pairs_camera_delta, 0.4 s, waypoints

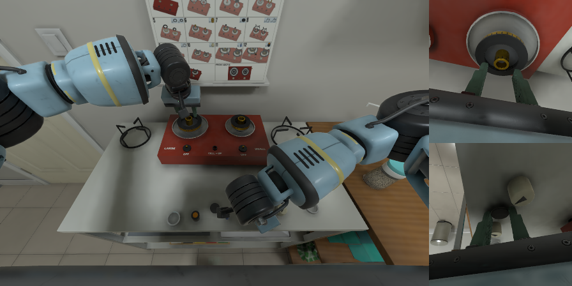R 148 200 441, 40 45 80, -37 -71 59, 30. L -99 -110 539, 0 34 94, -100 0 0, 43. Base. Head 0 50. Camera 483, 0 -64 -76

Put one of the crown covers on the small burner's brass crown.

R: position x=+0 y=-7 z=-4 grip=-7 | L: position x=-6 y=+3 z=-5 rotation rx=+0.1 ry=+0.0 rz=+0.0 | base forward=+0 left=+0 turn_left=+0.0 | head pan=+0.0 tilt=-0.1
